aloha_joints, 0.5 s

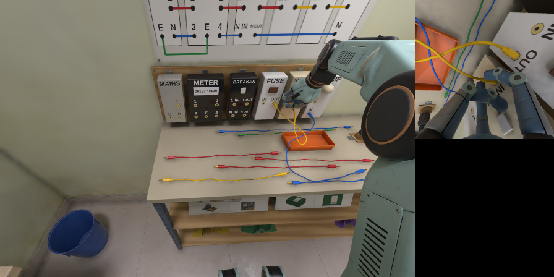R joints 19 23 70 14 53 -24, 631 -172 137, 41 0 -91, 91 -1 41, 20, tips 0 28 101, 13 -1 140, -13 -1 140. Torso joints 106. Base. Camera 75 205 535, 70 -4 -72, -6 -100 0
[0.333, 0.393, 1.229, 0.246, 0.925, -0.413, 0.14, 0.000, 0.028, 0.101, 0.013, -0.001, 0.140, -0.013, -0.001, 0.140, 0.106, 0.000, 0.000, 0.000]

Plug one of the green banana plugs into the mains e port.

[0.333, 0.395, 1.228, 0.246, 0.924, -0.413, 0.19, 0.000, 0.028, 0.103, 0.017, 0.009, 0.145, -0.015, 0.008, 0.144, 0.106, 0.000, 0.000, 0.000]
